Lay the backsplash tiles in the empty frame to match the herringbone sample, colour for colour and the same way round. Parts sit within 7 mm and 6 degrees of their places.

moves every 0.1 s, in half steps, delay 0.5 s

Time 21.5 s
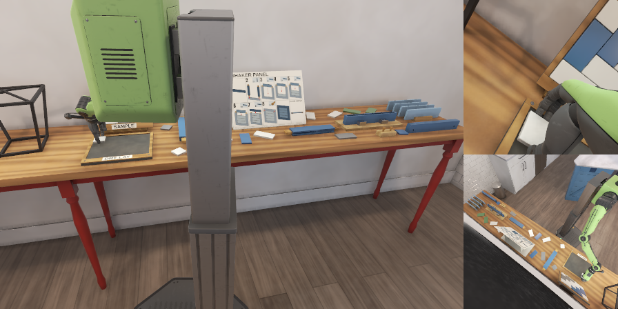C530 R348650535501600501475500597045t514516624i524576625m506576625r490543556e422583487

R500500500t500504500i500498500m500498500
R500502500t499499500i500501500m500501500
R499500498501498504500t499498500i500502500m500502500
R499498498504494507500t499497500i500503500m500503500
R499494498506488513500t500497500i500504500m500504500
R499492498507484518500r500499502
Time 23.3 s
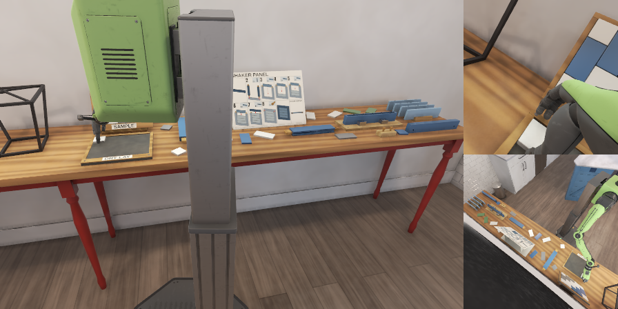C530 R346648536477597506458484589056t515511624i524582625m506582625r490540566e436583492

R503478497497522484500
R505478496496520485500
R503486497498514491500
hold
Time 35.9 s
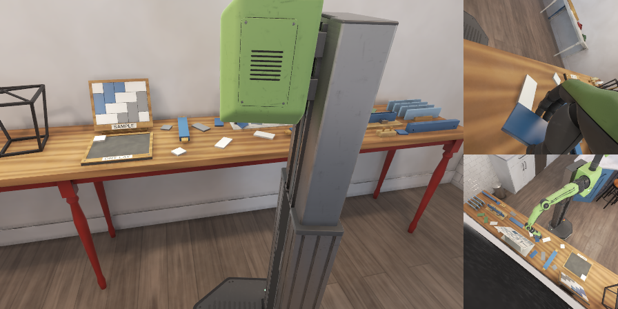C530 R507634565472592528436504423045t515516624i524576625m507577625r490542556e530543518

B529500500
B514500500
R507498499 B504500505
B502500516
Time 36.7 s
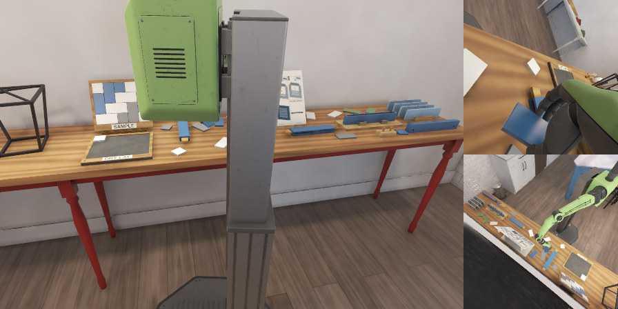C530 R470634566473592528436505423045t515516624i524576625m507577625r490542556e497543518

R499498498 B514501570
R502498499 B515501574
B516501576
B516501575
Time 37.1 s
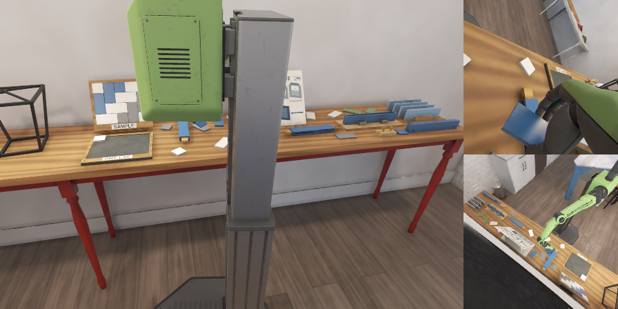C530 R452634563469592525444504417045t515516624i524576625m507577625r490542556e479543518

B515501573
B514501568
B513501559
B511501549
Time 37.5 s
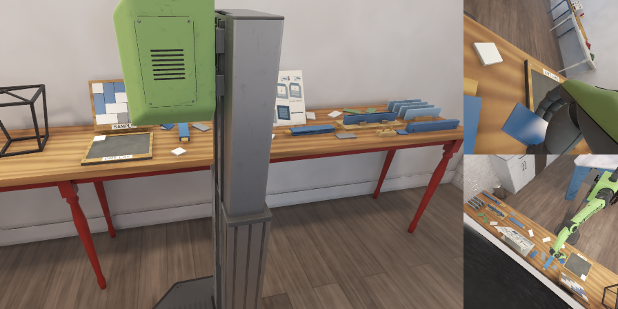C530 R411634550465592518463504407045t515516624i524576625m507577625r490542556e447543512

B508500538
B505500525
R505498503 B502500511
hold
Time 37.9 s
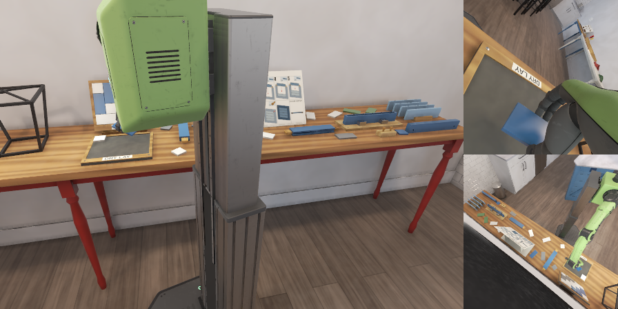C530 R374634529462592510484504401045t515516624i524576625m507577625r490542556e418543500

hold
Rt502515498i499493499m499493498r500501499
R499500498
hold
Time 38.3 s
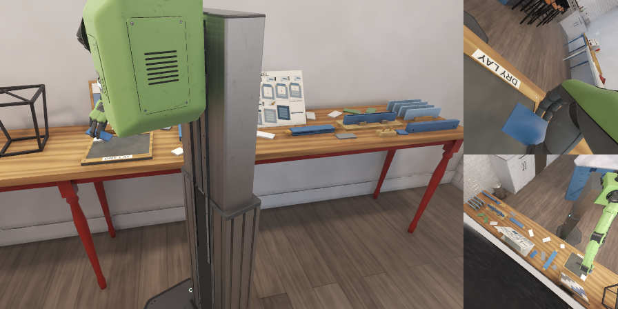C530 R358634516461592507494505400045t515516624i524576625m507577625r490542556e408543493

hold
hold
R498502501498514494500
R494506500494526487500
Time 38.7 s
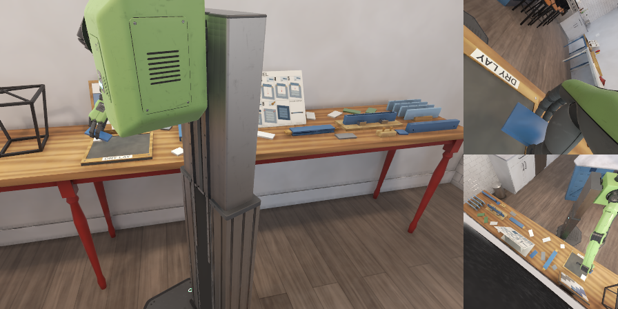C530 R359634517461592506494504400045t515516624i524576625m506576625r490543556e408543494

R494510500494532484500t500515498
R493510501494534484500
R494508502494534487500
R494508502494532487500
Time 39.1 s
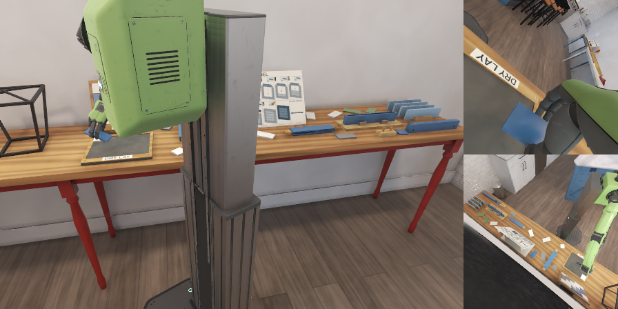C530 R359634517462592507493504400045t516516624i524576625m506576625r490543555e408543494

R494510500494532487500
R493510501492534488500
R494510502494534490500
R495510504494534490500
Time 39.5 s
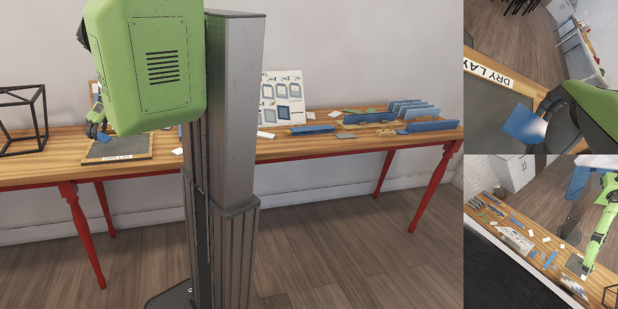C530 R358636517475596510469502405045t515516625i524576625m506576625r490543555e408543493

R494508502494534490500
R494508502494534490500
R494510502494534492500t499515497
R494510502494534492500
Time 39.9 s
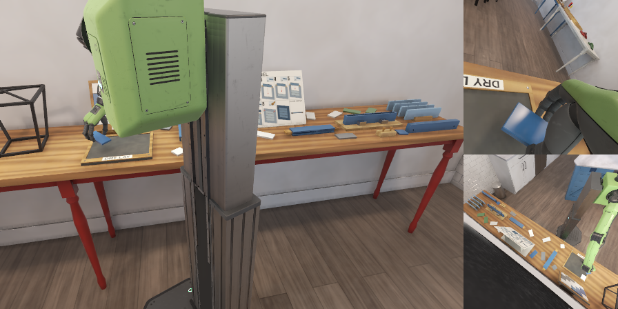C530 R357639517486599510447501415045t515516625i524576625m506576625r490543555e408544493

R495508504494534492500
R495508504492534494500
R497510503492536494500
R497510503492536494500t502514498
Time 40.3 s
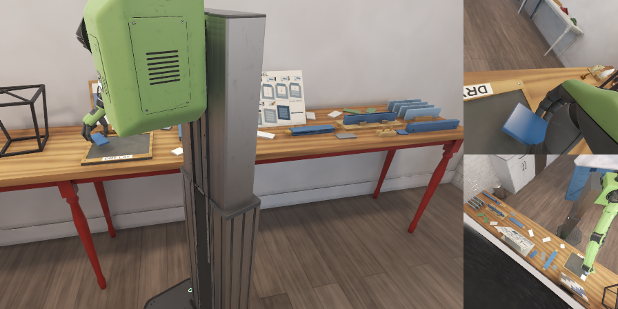C530 R356641518497600507427503431045t515516625i524576625m506576625r490543555e409545493

R495510504490534495500
R495508504492532496500
R498506504496520498500
R500502500
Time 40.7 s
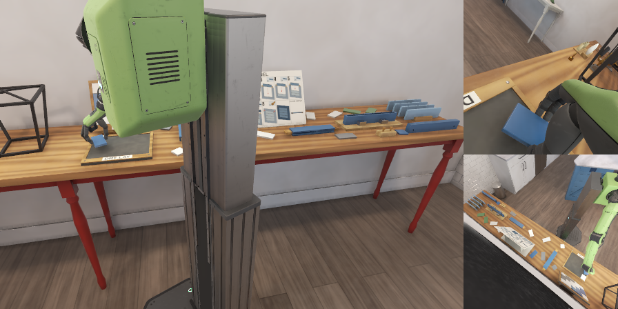C530 R355643519503600501412504452045t514516624i524576625m506577625r490543555e409546493

hold
R499498498500500500500
R500498500
hold
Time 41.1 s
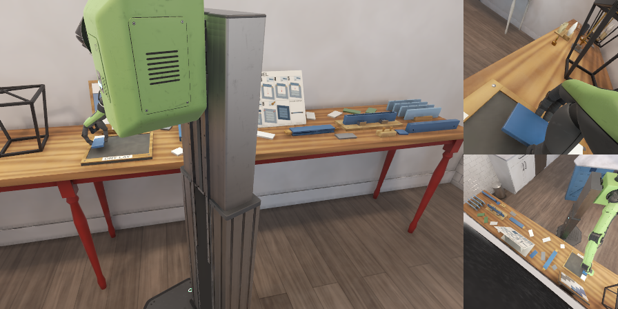C530 R355645519507600494404505474045t514516624i524576625m506577625r490543555e410547493

R502508499503500503500
R502516499505502503500
R500516500504502505500
R498512501504502505500
R500508503504500505500
